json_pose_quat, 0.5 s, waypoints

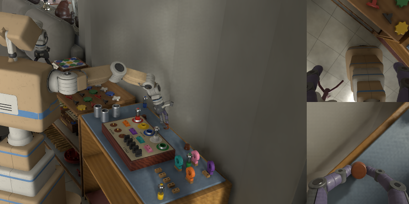R 403 -720 36, -3 -39 -92, -100 6 0, 21, tips 0 -18 146, 0 20 147. L 404 69 255, 0 0 -100, 0 -100 0, 126, tips 0 75 146, 0 -74 147. Base. Camera -1322 -980 1079, 87 18 -46, 23 -97 6
{"right": {"position": [0.403, -0.720, 0.036], "rotation": [0.146, 0.672, -0.713, 0.136], "gripper": 0.021, "thumb": [0.000, -0.018, 0.146], "index": [0.000, 0.020, 0.147]}, "left": {"position": [0.404, 0.069, 0.255], "rotation": [0.001, -1.000, 0.000, 0.001], "gripper": 0.126, "thumb": [0.000, 0.075, 0.146], "index": [0.000, -0.074, 0.147]}, "base": [0.000, 0.000, 0.000]}

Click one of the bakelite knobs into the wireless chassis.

{"right": {"position": [0.388, -0.709, 0.090], "rotation": [0.155, 0.621, -0.758, 0.125], "gripper": 0.006, "thumb": [0.000, 0.012, 0.130], "index": [0.000, -0.023, 0.121]}, "left": {"position": [0.404, 0.070, 0.254], "rotation": [0.000, -1.000, 0.000, 0.000]}}
